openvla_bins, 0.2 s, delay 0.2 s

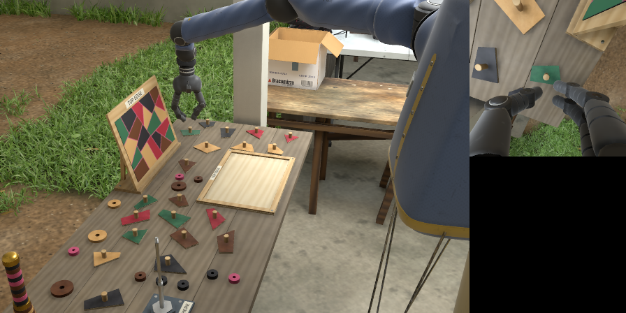R -186 -165 2171, -1 88 48, -100 4 -8, 19, tips 0 -21 177, 15 20 178, -15 20 178. Base. Camera 966, 0 -88 -48

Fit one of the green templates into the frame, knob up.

129 137 131 128 128 128 17 128 132 128 128 125 128 128 125 128 128 128 128
